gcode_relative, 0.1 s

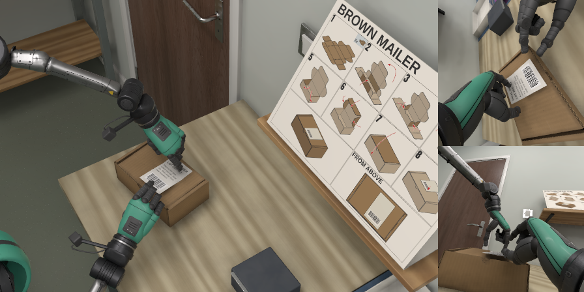R 494 -93 914, 80 53 -28, 41 -15 90, 11, tips 15 28 124, 15 66 126, 7 43 74, -10 40 66, -22 39 59. L 601 -29 897, 20 23 -95, -18 96 20, 33, tips 15 -19 125, 15 -90 126, 6 -44 75, -10 -40 66, -21 -39 59. Base. Camera 33 -894 2083, 44 51 -74, 75 -66 -1

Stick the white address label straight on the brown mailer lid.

T1 G91 G1 X-2.6 Y-13.0 Z3.7 A0.0 B0.0 C0.0 S11.6
T2 G91 G1 X-9.8 Y-0.5 Z2.2 A0.0 B0.0 C0.0 S38.3
T2 M100 (index) -0.1 2.1 0.7
